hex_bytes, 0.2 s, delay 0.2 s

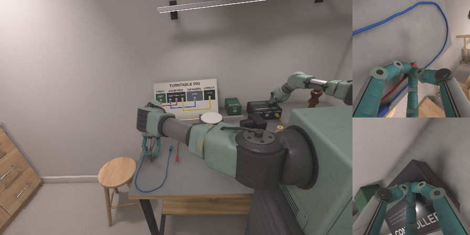R 562 544 997, -12 79 60, 15 61 -78, 0, tips 0 -6 147, 5 2 146, -5 3 146. L -193 593 642, -14 80 -58, 4 -58 -81, 2, tips 0 4 141, 11 -2 144, -11 -3 145. Base. Camera 629, -5 51 86, 99 10 0

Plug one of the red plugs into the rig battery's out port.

800800800800800800C51800800800800800800800800800800800800800800800F008008008007F38008008007F2800800800800
